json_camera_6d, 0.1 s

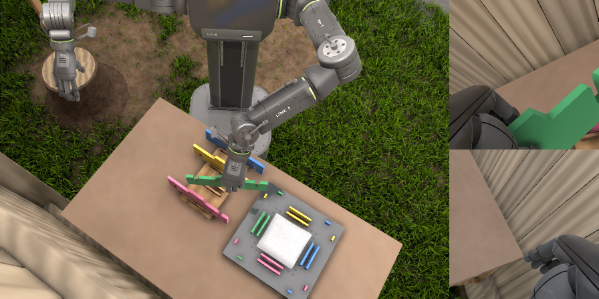R -435 -196 1126, 0 39 92, -6 92 -39, 81, tips 13 -10 103, 18 89 104, 3 90 105, -11 90 102, -24 88 86. L 6 95 1103, -8 36 93, 21 -91 37, 5, tips 13 -28 104, 17 -45 106, 3 -45 105, -11 -43 102, -23 -42 92. Base. Camera 1249, 0 -39 -92
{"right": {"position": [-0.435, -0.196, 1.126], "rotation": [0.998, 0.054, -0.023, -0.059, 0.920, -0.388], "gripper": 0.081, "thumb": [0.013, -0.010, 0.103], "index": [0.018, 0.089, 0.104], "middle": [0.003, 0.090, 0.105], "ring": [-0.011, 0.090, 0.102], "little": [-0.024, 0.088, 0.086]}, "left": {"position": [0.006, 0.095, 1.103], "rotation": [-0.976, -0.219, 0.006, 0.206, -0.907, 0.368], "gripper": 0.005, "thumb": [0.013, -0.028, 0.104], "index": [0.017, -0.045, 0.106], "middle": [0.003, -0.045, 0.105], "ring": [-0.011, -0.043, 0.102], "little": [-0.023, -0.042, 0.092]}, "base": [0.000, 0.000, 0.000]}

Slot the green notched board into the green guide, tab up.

{"right": {"position": [-0.435, -0.196, 1.126], "rotation": [0.998, 0.055, -0.022, -0.059, 0.919, -0.389], "gripper": 0.081, "thumb": [0.013, -0.010, 0.103], "index": [0.018, 0.089, 0.104], "middle": [0.003, 0.090, 0.105], "ring": [-0.011, 0.090, 0.102], "little": [-0.024, 0.088, 0.086]}, "left": {"position": [0.027, 0.110, 1.094], "rotation": [-0.997, -0.028, -0.074, -0.002, -0.927, 0.375], "gripper": 0.000, "thumb": [0.014, -0.039, 0.101], "index": [0.017, -0.036, 0.102], "middle": [0.003, -0.044, 0.104], "ring": [-0.011, -0.043, 0.102], "little": [-0.022, -0.041, 0.091]}, "base": [0.000, 0.000, 0.000]}
